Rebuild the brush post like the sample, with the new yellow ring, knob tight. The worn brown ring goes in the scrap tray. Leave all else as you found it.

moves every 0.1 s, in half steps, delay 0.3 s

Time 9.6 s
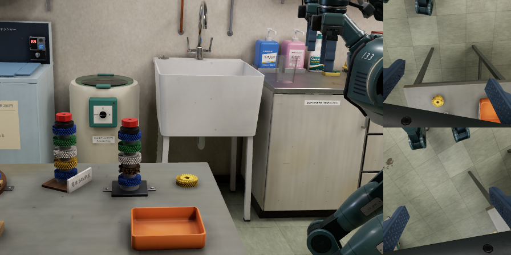C516 R590545621500600500483500401110e608504692 L584548547500600500484500401110e642509503

hold
B502502502
B508506506
B515512512
B523518517
B529524523
B535530527
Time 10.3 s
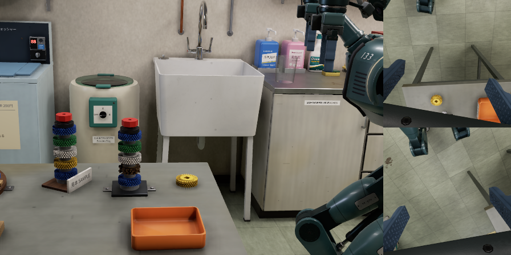C516 R587545618499600500484500401110e603504689 L582548544500600500486500401110e640509500

B540534531
B543536534
B544537535
B544538536
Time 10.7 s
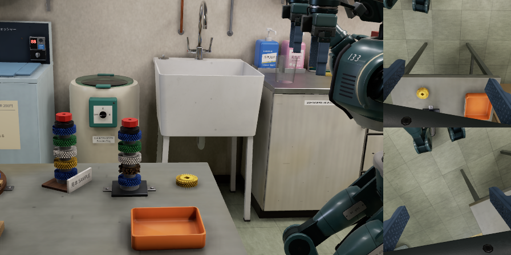C516 R574545605499600500491500400110e588504680 L574548531500600500492500400110e636509493

B543537535
B542535533
B539532530
B533527526
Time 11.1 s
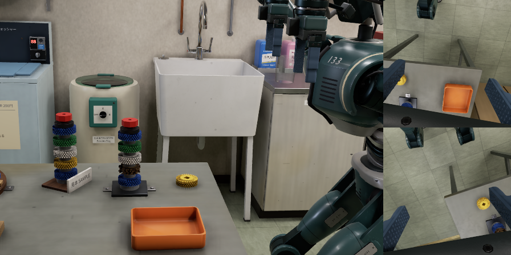C516 R554545583500600500501500400110e562504659 L562548509500600500502500400110e628509478

B528523523
B521518517
B514512511
B507505505
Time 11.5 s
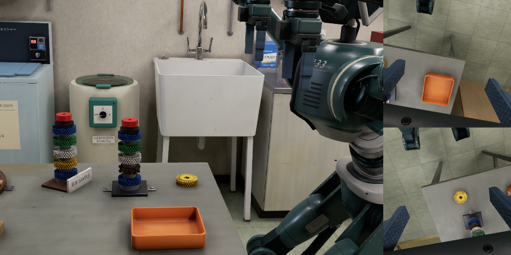C516 R540545563500600500510500400110e540504638 L554548490500600500511500401110e622509464

hold
hold
hold
hold
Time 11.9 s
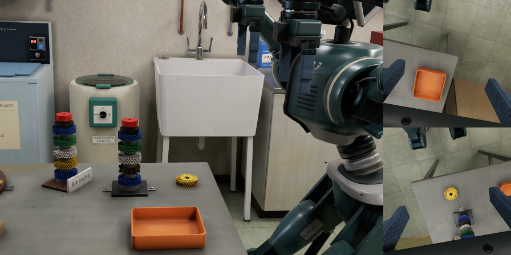C516 R536545556500600500513500401110e532504629 L552548483500600500514500401110e620509459

hold
hold
hold
L498500499502500501500
L497500495505498504500
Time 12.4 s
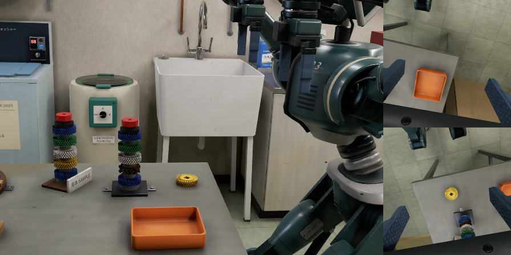C516 R536545557500600500513500401110e532504630 L552548484500600500514500401110e620509459

L493500489508498506500
L488500486512496510500e510524485
L485502483516496513500e512530482
L482502478519496515500e512538476
L477504474522496518500e509548469
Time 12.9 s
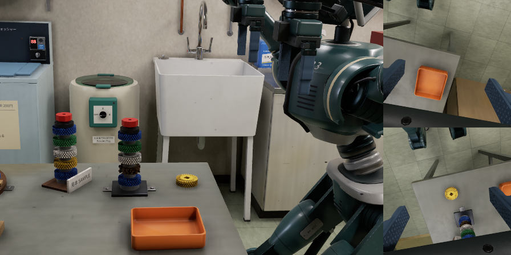C516 R536545557500600500513500401110e532504630 L551548482497600504515505401110e621513456

L474506472526496518500e506558467
L467510471528496520500e502564466
L461512472529496521500e498570465
L453514475531496522500
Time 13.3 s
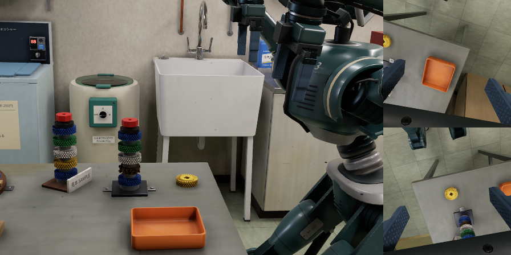C516 R536545557500600500513500401110e532504630 L547549478485597519516521404110e623523450

L446518477532498523500
L437522483532500523500e467586468
L428524494531504522500e450590470
L419526505531506519500e438582476
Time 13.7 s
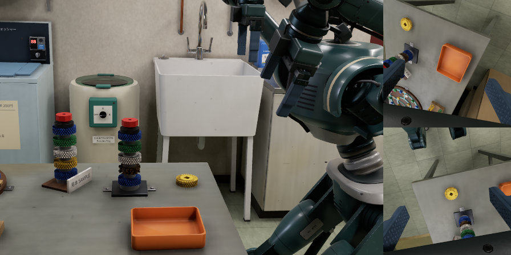C516 R536545557500600500513500401110e532504630 L539551473472589537514542410110e622534445

L411526518529508518500
Re500500500 L405524532525510517500e418566491
L400524548522512515500e409554499
L398518567516516515500e400538507
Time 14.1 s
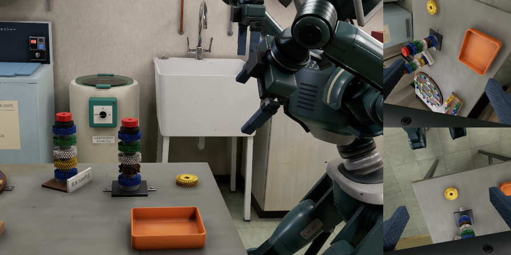C516 R536545557500600500513500401110e532504630 L522557472460570559502565424110e608557438

L398518582511518512500e389530516
L402514596505520509500e383520527
L409514607501522506500e383506537
L419516614495522503500e388486544
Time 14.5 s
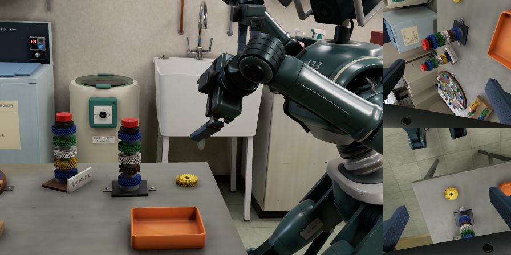C516 R536545557500600500513500401110e532504630 L500562485461556573486575435110e586566439

L430520616488522498500e392472552
L445522610481522492500e401466559
L457528601476520488500e406462566
L466532593470518486500e420456571
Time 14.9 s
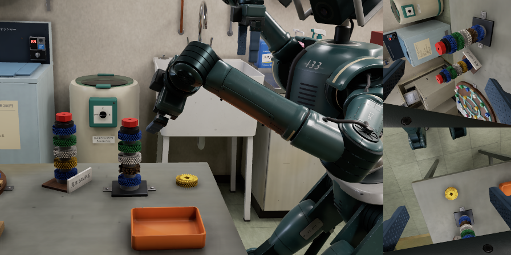C516 R536545557500600500513500401110e532504630 L482565508472557578473573437110e562564449

L475532580466516485500e426450576
L482528567463512483500e436446580
L487524554461508484500e447444578
L490518541460506489500e460442576
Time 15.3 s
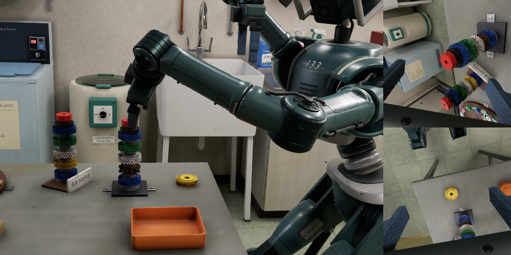C516 R536545557500600500513500401110e532504630 L473571529489573568469562428110e543555464

L491510531461504492500e468448575
L491502524461502494500e474452574
L492496519463500496500e481456572
L494490513466498498500e486460566
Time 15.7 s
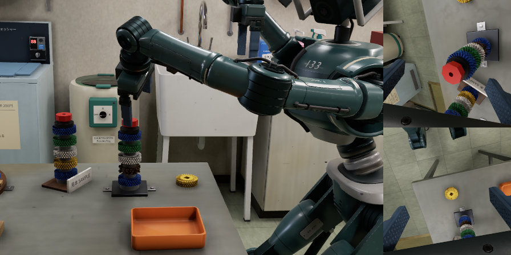C516 R536545557500600500513500401110e532504630 L470576539500590544470542414110e534543481

L495488509470498499500e492466558
L496486505473496502500e497468549
L496486505478496502500e500472541
L497486503482498503500
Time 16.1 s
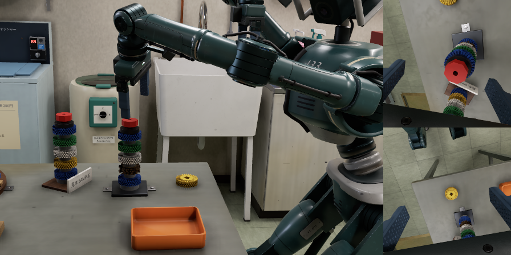C516 R536545557500600500513500401110e532504630 L469574542502598519472519406110e531535495

L499488502486498502500
L498492499492498501500
hold
L499498502497500500500
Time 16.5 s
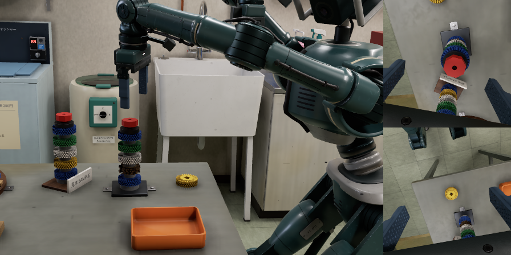C516 R536545557500600500513500401110e532504630 L468571543500600503474503404110e531530502

hold
L502500501500500500500
L501500498
L498502499500500500460
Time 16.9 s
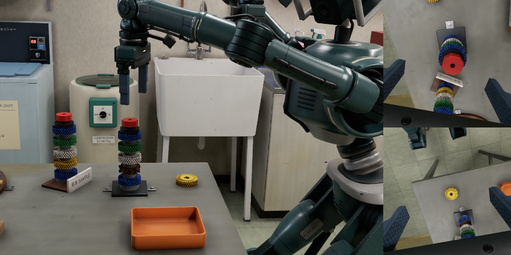C516 R536545557500600500513500401110e532504630 L468570543500600500475500403110e531530503

L497512497500502500460
L494526495500502500460
L492544488500502500500
L492556488500504500500
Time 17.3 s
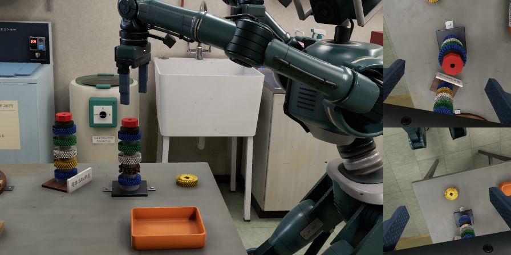C516 R536545557500600500513500401110e532504630 L468570543500600500474500403110e530530503

L492554491
L497546495500502500460
L498536499500500500460
L498526499500500500463
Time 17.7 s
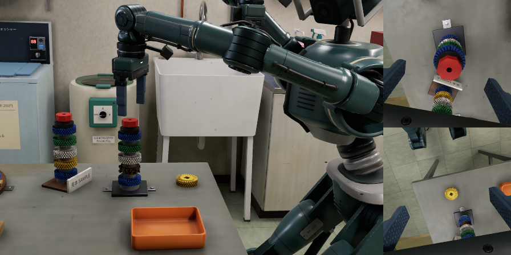C516 R536545557500600500513500401110e532504630 L466580541500600500472500404099e529535500

hold
L500502500
hold
hold
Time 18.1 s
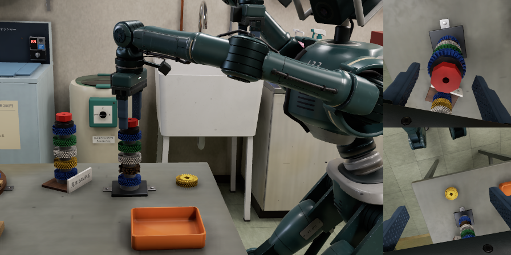C516 R536545557500600500513500401110e532504630 L466586541500600500472500404068e529537499

R500500500500500500467 L500500500500500500460
L500500500500500500460
L500500500500500500460
hold
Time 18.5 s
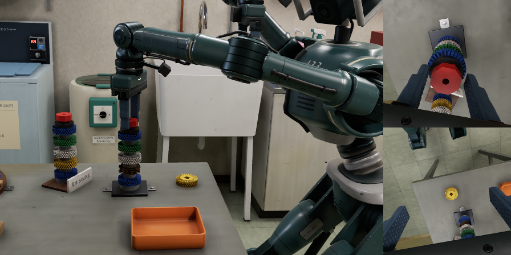C516 R536545557500600500513500401110e532504630 L466587541500600500471500404044e529538499

hold
hold
L500500497500496500500
R497502500498502499500 L500500500500484500500
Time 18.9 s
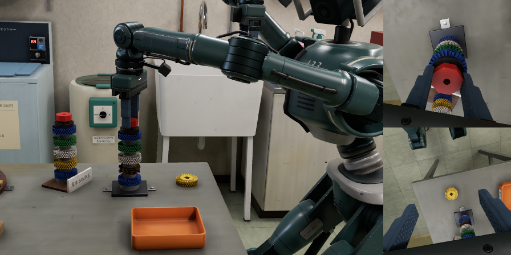C516 R536545557500600500513500401079e532504630 L466587541500600500471500404036e529538499

R497504500500506497500 L499502502500466500500e503490503
R493506502498512496500 L499502502500446497500
R490508502498516493500 L499502502500428497500
R486512504496520492500 L499502502501406496500
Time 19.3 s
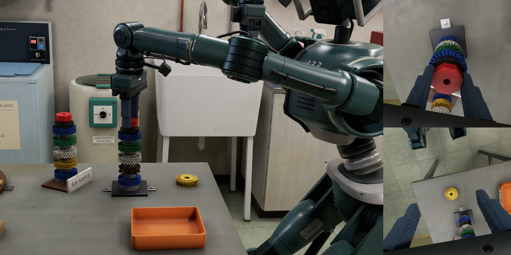C516 R536545557500600499512499401077e531504630 L466587541500600500478500402036e529537499

R485514506496524489500 L499502502501388496500
R485514506494524488500 L499502502501380496500
R483514505494524488500 L500502500501380496500
R482516503495526491500 L500502500501380496500
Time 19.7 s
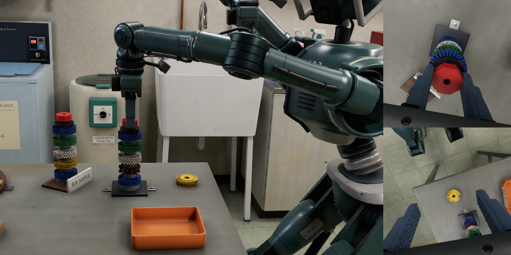C516 R534547557505600497499497400077e530506633 L466586541499600499536500407036e529535500

R482516503495526491500 L500502500501380496500e504486508
R483514505496526489500 L500502500501378496500
R483512505496526489500e497508520 L500502500502380494500
R483514505496526489500e498506522 L500502500502380494500
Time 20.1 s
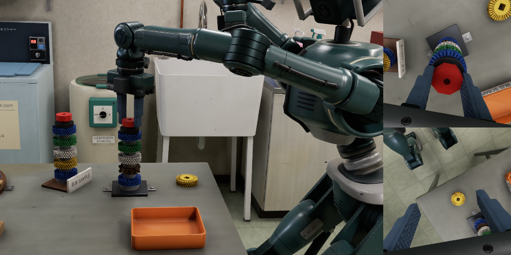C516 R530550558512599491480494402077e527509637 L466586541499600500595501468036e530533501

R482514503493526489500 L502502501501378493500
R482514503494526488500 L502502501501380493500
R483514505496526489500 L502502501502380491500
R483514505496526489500 L502502501503378493500
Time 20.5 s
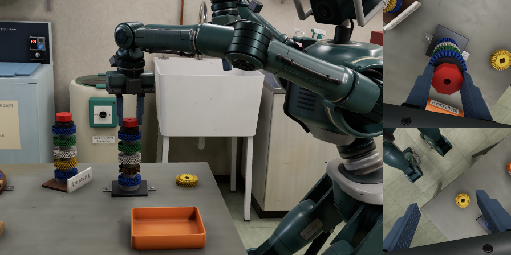C516 R527553559517598486463493407077e527511640 L465586541498600500590502543036e531531501

R482514503495524491500 L503502503503380493500e503488512
R482514503493526489500 L503502503505380494500
R482514503494526488500 L503502503505380494500
R482514503496526489500 L502502504505380494500e499504502
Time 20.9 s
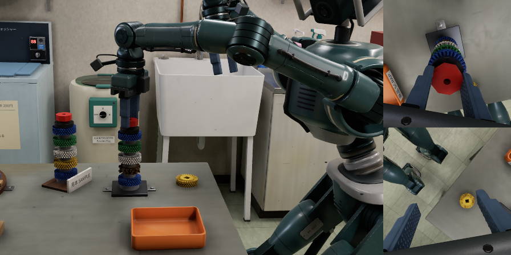C516 R523556560522595477444494418077e525514646 L465586541498600498514502599036e531527504

R482512503496524489500 L502502504505380494500
R483514505495524491500 L502502504504380495500e498506496
R483512505495524491500 L502502504504380495500
R485510503496520492500 L502502504504378495500e498506496
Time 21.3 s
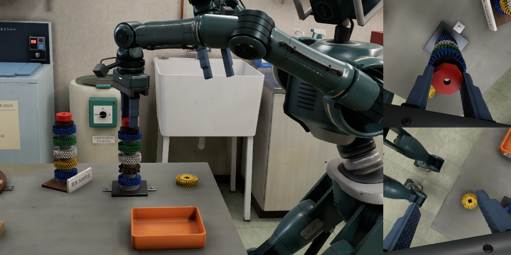C516 R519559561525592469429496430077e524517650 L465586541499600498432501573036e532526506

R488508503498516493500 L502502504504380495500
R490506502498512496500e504500508 L502502504504378495500
R496504502497506497500e503496505 L501502506502394494500
R499502502498502499500e503498503 L501502506502438494500
